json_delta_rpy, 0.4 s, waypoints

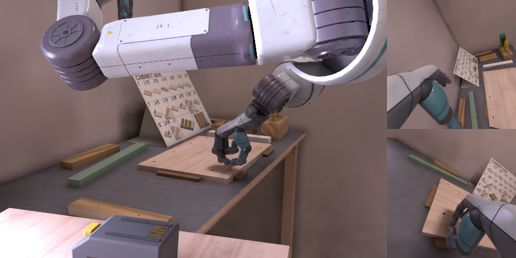R 488 68 884, 1 0 -100, 97 24 1, 0, tips 24 45 133, 29 66 135, 9 55 82. L 733 278 1313, 0 0 -100, -87 49 0, 119, tips 21 14 152, 30 -130 154, 6 -130 154. Base. Camera -450 855 1259, 80 -56 -21, -57 -82 0

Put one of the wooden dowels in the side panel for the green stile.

{"right": {"position": {"x": 1.1, "y": 0.6, "z": -18.0}, "rotation": {"roll": -0.1, "pitch": 0.1, "yaw": 0.0}, "thumb": {"thumb_x": 2.9, "thumb_y": 21.9, "thumb_z": -11.0}, "index": {"index_x": 2.9, "index_y": -17.5, "index_z": -11.2}, "middle": {"middle_x": 0.0, "middle_y": 0.7, "middle_z": -2.1}}, "left": {"position": {"x": 0.7, "y": 0.6, "z": -0.5}, "thumb": {"thumb_x": -0.1, "thumb_y": -0.1, "thumb_z": 0.0}, "index": {"index_x": 0.0, "index_y": 0.2, "index_z": 0.1}, "middle": {"middle_x": 0.0, "middle_y": 0.2, "middle_z": 0.0}}, "base": {"forward": 0.0, "left": -0.1, "turn_left": 0.0}}
